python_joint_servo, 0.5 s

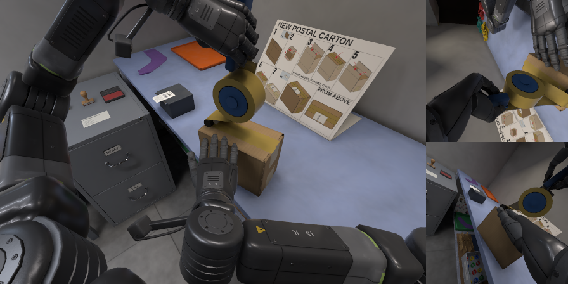R joints 74 -14 -88 115 10 -98 77, 314 238 912, 35 24 -91, 74 52 42, 30, tips 55 104 74, 27 143 97, 5 154 102, -18 145 97, -40 123 85. L joints 100 70 -53 113 106 -75 -64, 465 270 1138, 73 6 -68, 5 99 14, 16, tips 15 -29 124, 20 -59 125, 4 -60 125, -13 -54 122, -28 -55 109. Torso joints 216. Base. Head 37 39. Camera 118 54 1306, 54 46 -70, 60 -80 -7
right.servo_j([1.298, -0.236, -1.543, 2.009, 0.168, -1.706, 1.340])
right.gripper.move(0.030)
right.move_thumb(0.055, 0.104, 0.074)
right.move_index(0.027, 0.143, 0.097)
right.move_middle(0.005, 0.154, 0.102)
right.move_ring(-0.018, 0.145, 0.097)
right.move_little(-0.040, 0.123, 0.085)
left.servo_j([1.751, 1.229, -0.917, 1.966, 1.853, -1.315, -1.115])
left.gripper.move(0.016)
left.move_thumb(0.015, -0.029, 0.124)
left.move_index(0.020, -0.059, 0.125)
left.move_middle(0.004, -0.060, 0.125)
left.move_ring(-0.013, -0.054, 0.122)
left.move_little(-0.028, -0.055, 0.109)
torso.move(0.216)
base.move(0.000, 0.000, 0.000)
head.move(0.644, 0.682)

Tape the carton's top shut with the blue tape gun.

right.servo_j([1.298, -0.234, -1.543, 2.012, 0.167, -1.707, 1.341])
right.move_ring(-0.017, 0.145, 0.097)
right.move_little(-0.039, 0.122, 0.086)
left.servo_j([1.729, 1.298, -0.855, 1.849, 1.997, -1.323, -1.221])
left.gripper.move(0.001)
left.move_thumb(0.024, -0.061, 0.111)
left.move_index(0.020, -0.041, 0.118)
left.move_middle(0.004, -0.050, 0.121)
left.move_ring(-0.012, -0.049, 0.119)
left.move_little(-0.026, -0.053, 0.108)
head.move(0.643, 0.682)
